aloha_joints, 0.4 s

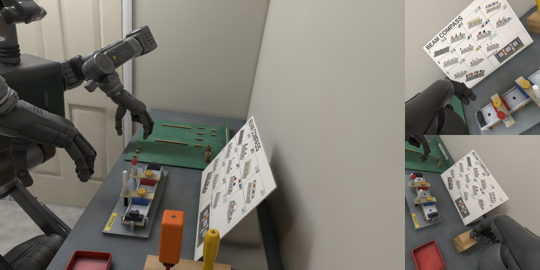R joints 108 57 -69 72 107 -92 -28, 518 -352 311, 0 0 -100, 64 77 0, 64, tips 14 7 124, 21 86 126, 4 87 126, -13 87 122, -27 89 109. L joints 125 23 -102 118 80 -89 108, 426 48 198, 2 0 -100, -97 -26 -2, 69, tips 15 -6 125, 24 -89 126, 6 -90 126, -10 -41 63, -22 -39 57. Torso joints 265. Base. Camera 846 -651 593, -23 87 -43, 94 31 11
[2.190, 0.410, -1.774, 2.063, 1.393, -1.555, 1.890, 0.72, 0.015, -0.006, 0.125, 0.024, -0.089, 0.126, 0.006, -0.090, 0.126, -0.010, -0.041, 0.063, -0.022, -0.039, 0.057, 1.889, 0.996, -1.205, 1.256, 1.875, -1.607, -0.495, 0.67, 0.014, 0.007, 0.124, 0.021, 0.086, 0.126, 0.004, 0.087, 0.126, -0.013, 0.087, 0.122, -0.027, 0.089, 0.109, 0.265, 0.000, 0.000, 0.000]

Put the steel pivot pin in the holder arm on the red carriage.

[2.297, 0.648, -1.702, 2.277, 1.521, -1.636, 1.846, 0.73, 0.015, -0.005, 0.125, 0.024, -0.089, 0.126, 0.006, -0.089, 0.125, -0.010, -0.041, 0.065, -0.021, -0.039, 0.060, 1.889, 0.996, -1.205, 1.254, 1.875, -1.607, -0.498, 0.67, 0.015, 0.007, 0.124, 0.021, 0.086, 0.126, 0.004, 0.087, 0.125, -0.013, 0.087, 0.121, -0.027, 0.089, 0.109, 0.265, 0.000, 0.000, 0.000]
